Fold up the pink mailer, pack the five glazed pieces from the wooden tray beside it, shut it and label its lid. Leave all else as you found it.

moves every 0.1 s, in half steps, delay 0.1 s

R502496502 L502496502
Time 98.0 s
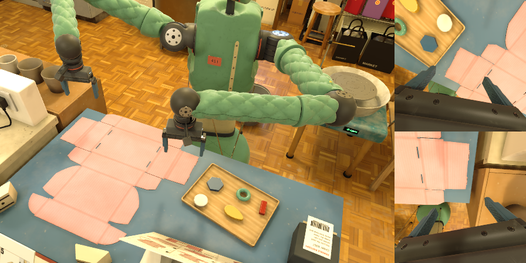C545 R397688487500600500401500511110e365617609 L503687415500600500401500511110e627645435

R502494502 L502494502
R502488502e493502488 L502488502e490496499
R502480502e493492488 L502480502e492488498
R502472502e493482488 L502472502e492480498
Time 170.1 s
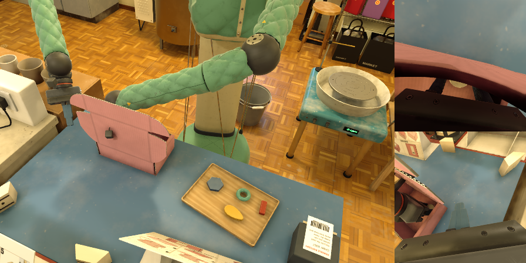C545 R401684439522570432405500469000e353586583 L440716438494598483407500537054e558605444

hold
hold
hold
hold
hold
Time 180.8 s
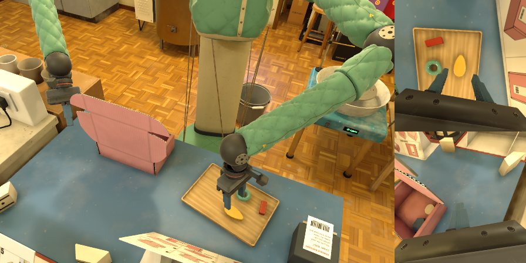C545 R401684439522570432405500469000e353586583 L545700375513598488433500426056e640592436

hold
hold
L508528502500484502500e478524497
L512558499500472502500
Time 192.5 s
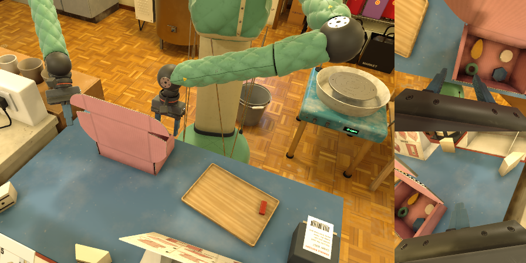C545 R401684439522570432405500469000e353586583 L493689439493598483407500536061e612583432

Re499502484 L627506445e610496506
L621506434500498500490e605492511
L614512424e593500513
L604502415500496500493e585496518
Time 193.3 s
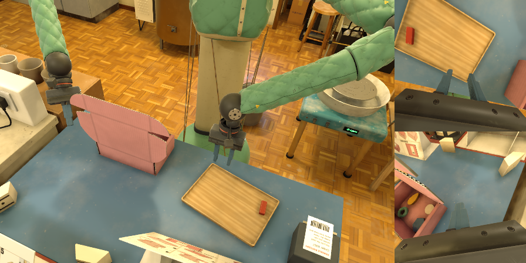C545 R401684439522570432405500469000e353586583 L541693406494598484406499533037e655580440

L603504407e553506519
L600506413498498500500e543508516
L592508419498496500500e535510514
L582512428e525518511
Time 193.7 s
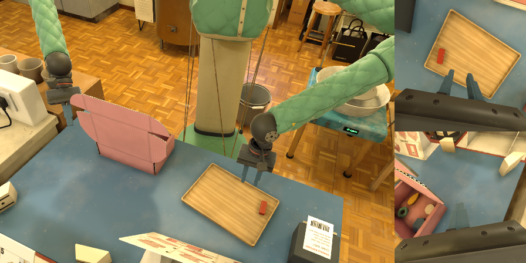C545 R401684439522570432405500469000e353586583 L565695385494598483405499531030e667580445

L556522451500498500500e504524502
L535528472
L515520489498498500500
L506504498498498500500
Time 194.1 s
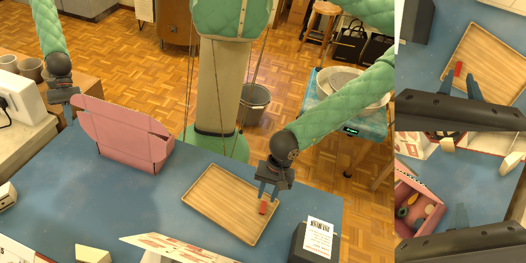C545 R401684439522570432405500469000e353587584 L571700379494598483405500530030e670584446

L502496502
L502496502
L502502502
L504530502500504500500
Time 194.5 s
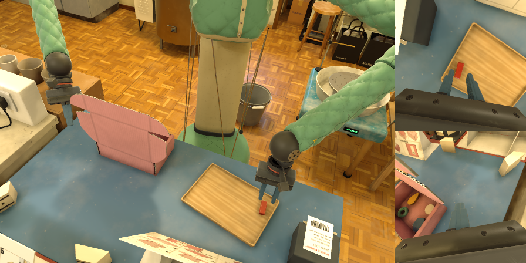C545 R401684439522570432405500469000e353587584 L571701379494598483405500530030e670584446

L506556502500508500500
L504562504e476540491
L502548502e471532489
L502532504
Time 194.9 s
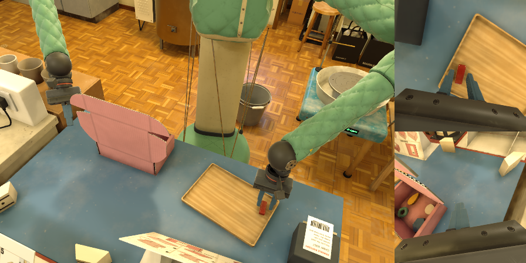C545 R401684439522570432405500469000e353586583 L572712380494598484406500533030e667590445

L504518502500500500481
L502506502
hold
hold
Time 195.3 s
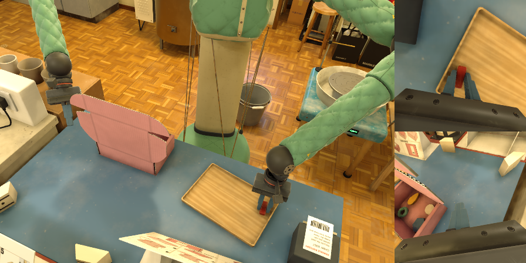C545 R401684439522570432405500469000e353586583 L572715380494598484406500533019e666592445

hold
hold
L491448511
L473404523e498456496
L442406545e477452487
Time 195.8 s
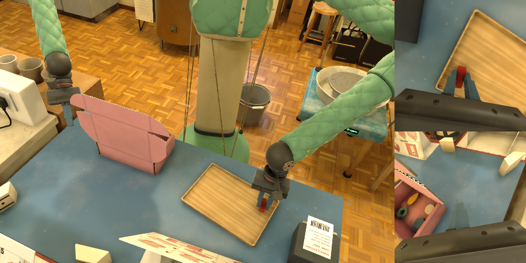C545 R401684439522570432405500469000e353586583 L567703383494598483406500533019e668587446

L415440564500502500500e453474478
L400468575e435496473
L396474573e426498472
L398484577e420502472
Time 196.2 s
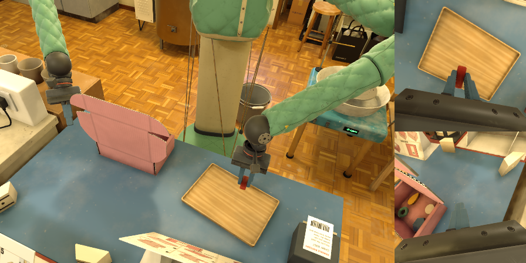C545 R401684439522570432405500469000e353586583 L548697396494598483406500534019e657582441

L400484577500502500500e419506474
L398478577e417508476
L398480579e409506477
L396480579500502502500e401506479
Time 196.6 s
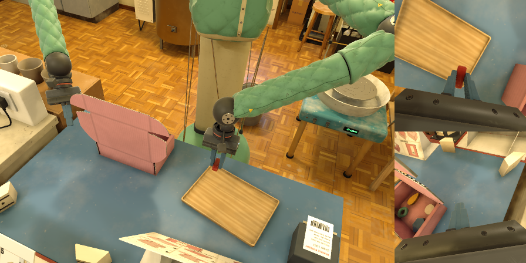C545 R401684439522570432405500469000e353586583 L522693414494598483406500535019e641581436

L396482575e401512483
L391484570e391514486
L387488564500502500500e383514488
Re499506484 L385488556e382518496
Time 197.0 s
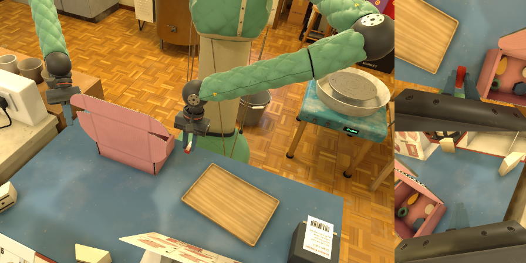C545 R401684439522570432405500469000e353587584 L501691426494598484407500536019e619582432

L380488550e378524500
L378486546e374520506
Re499506484 L382498548e374526512
L384506546e375534518
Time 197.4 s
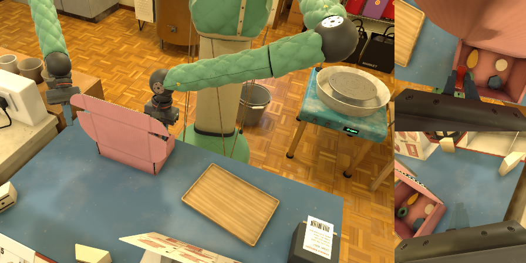C545 R401684439522570432405500469000e353585583 L471690437494598484407500536019e594585433

L394526542e383548524
L429564528e411562525
L469602514e445576521
L492602504e467576518
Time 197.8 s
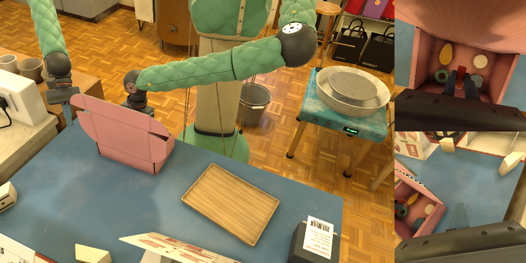C545 R401684439522570432405500469000e353586583 L458703442494598484407500536019e576596437

L502576502e477560515
L504546500e483542513
L504530504500500500510e487534511
L502512502500500500509e488518507
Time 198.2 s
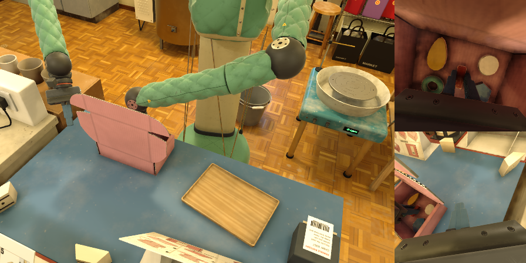C545 R401684439522570432405500469000e353586583 L458715442494598484407500536019e574604438

hold
hold
hold
hold
hold
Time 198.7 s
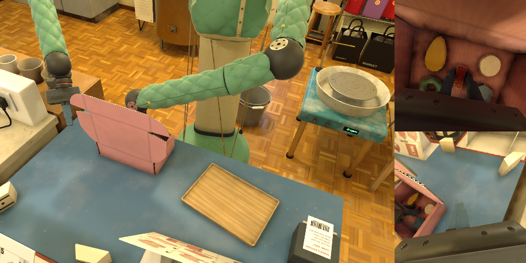C545 R401684439522570432405500469000e353586583 L458716442494598484407500536028e574604438

hold
hold
L502464502
L502428502
L502400500496500502500e504448492
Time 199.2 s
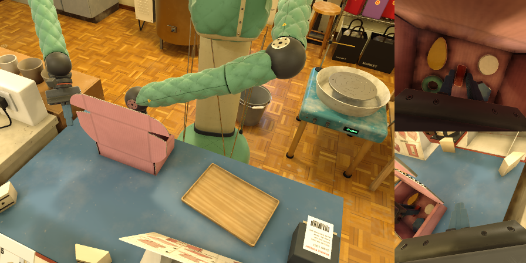C545 R401684439522570432405500469000e353586583 L458709442494598484407500536028e576601437

L510396497494500502500e511436489
L535408488494500502500e531442486
L567440481494500502500e561458483
Re499502484 L593464471494500502500e579470484
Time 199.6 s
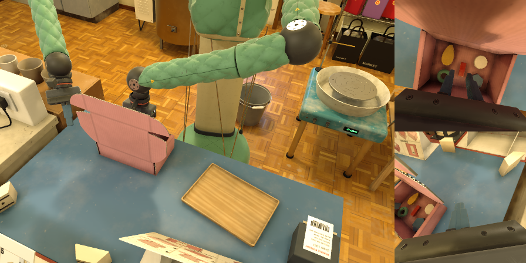C545 R401684439522570432405500469000e353587583 L465691439492597479407500536028e585587434

L603490471494500502500e587486485
Re499496482 L593518471494500502500e570506492
L575548478494500502500e552530497
Re499494482 L541554486e518536501
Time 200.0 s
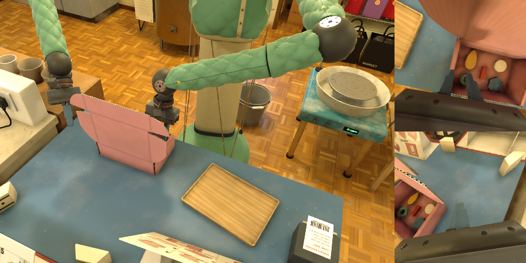C545 R401683439522570432405500469000e353585583 L485696433489596474407500537028e603586432

L516564499e494546502
L502558504e480550505
L500542500498500500472e480538505
L502526502
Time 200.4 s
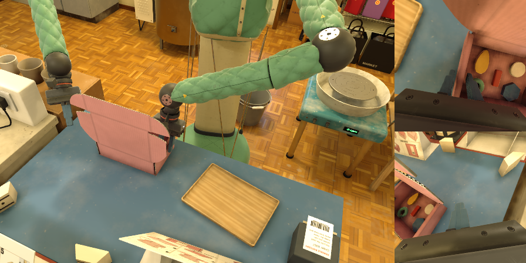C545 R401684439522570432405500469000e353585583 L485707433490596474407500537028e602593433

hold
L504494500
hold
hold
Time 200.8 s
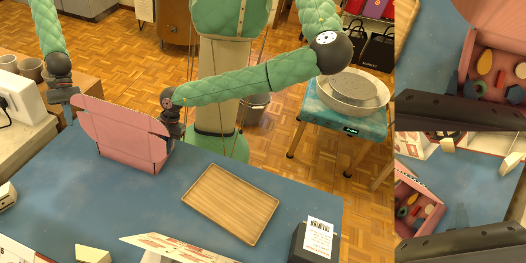C545 R401684439522570432405500469000e353586583 L486708433490596474407500537012e602595433

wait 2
L502498502
L502508502
L502516502
L502518502
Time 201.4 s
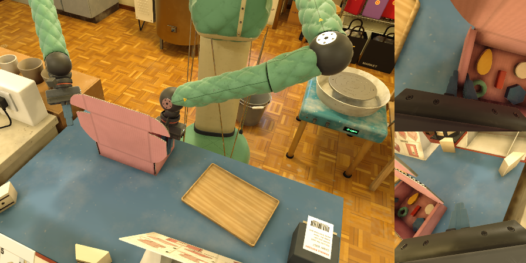C545 R401684440522570432405500469000e353586583 L486709433490596474407500537012e602595433

hold
hold
hold
R521510475
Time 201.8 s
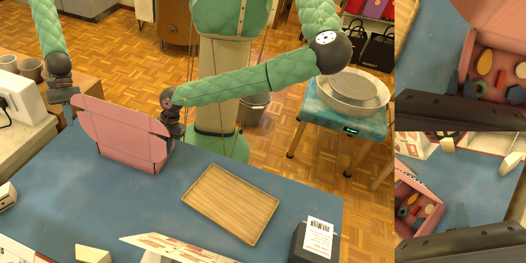C545 R401684439522570432405500469000e353586583 L486709433490596474407500537012e602595433

R538520454502500500500
R540516466
R532502498
R532494528
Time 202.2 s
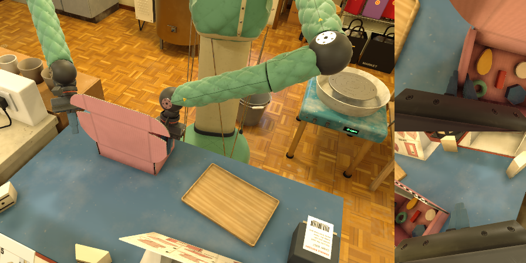C545 R408688434522571433405500469000e353588574 L486709433490596474407500537012e601595433

R532494544
R543498548
R552498543500502500500
R558498529500512500500
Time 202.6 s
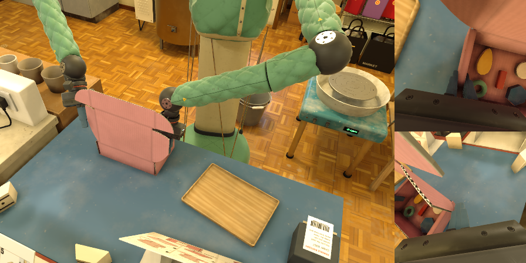C545 R416687443522571433405500470000e353588579 L486709433490596474407500537012e602595433

R557500513500526500500
R556500497502540500500
R551496481500548500500
R546496468498552500500
